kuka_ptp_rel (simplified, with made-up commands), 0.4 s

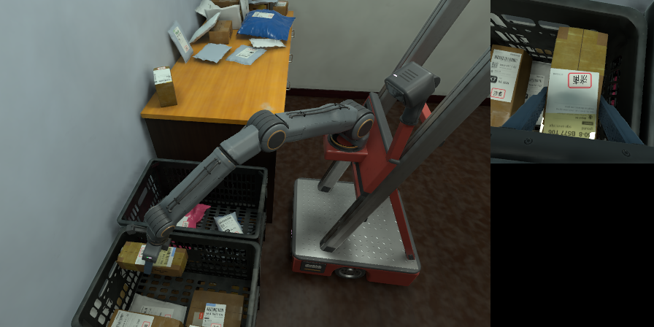R joints -40 68 52 -18 46 51, 821 512 506, 34 1 -94, 1 -100 0, 84. Torso joints 336. Camera 377 977 1495, 13 -71 -70, -99 -15 -3

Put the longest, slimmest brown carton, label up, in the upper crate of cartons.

PTP_REL {A1 0.09, A2 9.72, A3 -5.80, A4 -1.30, A5 -3.75, A6 1.72}
GRIP(80.5)
